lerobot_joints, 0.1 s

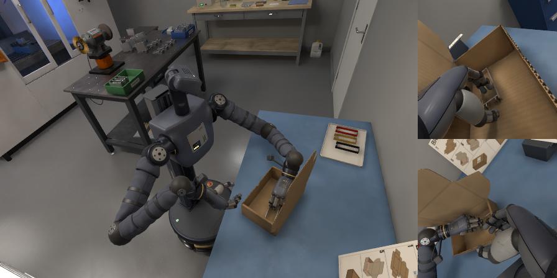R joints 40 66 -17 136 81 -69 120, 444 -156 1041, 14 92 -36, 79 -32 -52, 34, tips 15 23 125, 21 71 126, 4 71 125, -12 72 122, -28 73 109. L joints 56 23 -50 84 86 -71 -41, 554 -1 844, 2 -20 -98, -8 98 -21, 40, tips 15 -17 124, 24 -72 125, 6 -72 126, -10 -41 66, -21 -40 58. Torso joints 589. Base. Camera 748 -549 1783, -52 52 -67, 77 62 -12
{"right_j1.pos": 39.9, "right_j2.pos": 66.0, "right_j3.pos": -17.0, "right_j4.pos": 136.5, "right_j5.pos": 80.8, "right_j6.pos": -69.3, "right_j7.pos": 120.1, "right_grip.pos": 35, "right_thumb_x.pos": 15.2, "right_thumb_y.pos": 22.7, "right_thumb_z.pos": 124.7, "right_index_x.pos": 21.1, "right_index_y.pos": 71.4, "right_index_z.pos": 125.8, "right_middle_x.pos": 3.8, "right_middle_y.pos": 71.0, "right_middle_z.pos": 125.4, "right_ring_x.pos": -12.2, "right_ring_y.pos": 71.8, "right_ring_z.pos": 122.0, "right_little_x.pos": -27.8, "right_little_y.pos": 73.1, "right_little_z.pos": 109.4, "left_j1.pos": 55.8, "left_j2.pos": 22.8, "left_j3.pos": -49.7, "left_j4.pos": 84.4, "left_j5.pos": 86.2, "left_j6.pos": -70.7, "left_j7.pos": -41.4, "left_grip.pos": 41, "left_thumb_x.pos": 15.2, "left_thumb_y.pos": -17.2, "left_thumb_z.pos": 124.2, "left_index_x.pos": 23.6, "left_index_y.pos": -71.9, "left_index_z.pos": 125.4, "left_middle_x.pos": 6.3, "left_middle_y.pos": -72.0, "left_middle_z.pos": 125.5, "left_ring_x.pos": -10.2, "left_ring_y.pos": -41.0, "left_ring_z.pos": 65.7, "left_little_x.pos": -21.3, "left_little_y.pos": -39.5, "left_little_z.pos": 58.3, "t1.pos": 588.8, "forward.pos": 0.0, "left.pos": 0.0, "turn_left.pos": 0.0}

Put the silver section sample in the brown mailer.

{"right_j1.pos": 40.2, "right_j2.pos": 65.7, "right_j3.pos": -17.3, "right_j4.pos": 136.3, "right_j5.pos": 80.7, "right_j6.pos": -69.5, "right_j7.pos": 120.1, "right_grip.pos": 35, "right_thumb_x.pos": 15.3, "right_thumb_y.pos": 21.9, "right_thumb_z.pos": 124.6, "right_index_x.pos": 21.0, "right_index_y.pos": 71.6, "right_index_z.pos": 125.7, "right_middle_x.pos": 3.8, "right_middle_y.pos": 70.8, "right_middle_z.pos": 125.4, "right_ring_x.pos": -12.2, "right_ring_y.pos": 71.9, "right_ring_z.pos": 122.0, "right_little_x.pos": -27.8, "right_little_y.pos": 73.2, "right_little_z.pos": 109.4, "left_j1.pos": 55.3, "left_j2.pos": 22.9, "left_j3.pos": -49.7, "left_j4.pos": 84.1, "left_j5.pos": 86.2, "left_j6.pos": -70.5, "left_j7.pos": -42.1, "left_grip.pos": 47, "left_thumb_x.pos": 14.2, "left_thumb_y.pos": -11.5, "left_thumb_z.pos": 125.4, "left_index_x.pos": 23.5, "left_index_y.pos": -72.0, "left_index_z.pos": 125.3, "left_middle_x.pos": 6.5, "left_middle_y.pos": -72.7, "left_middle_z.pos": 124.8, "left_ring_x.pos": -10.2, "left_ring_y.pos": -40.0, "left_ring_z.pos": 66.2, "left_little_x.pos": -21.4, "left_little_y.pos": -39.5, "left_little_z.pos": 59.7, "t1.pos": 588.5, "forward.pos": 0.0, "left.pos": 0.0, "turn_left.pos": 0.0}
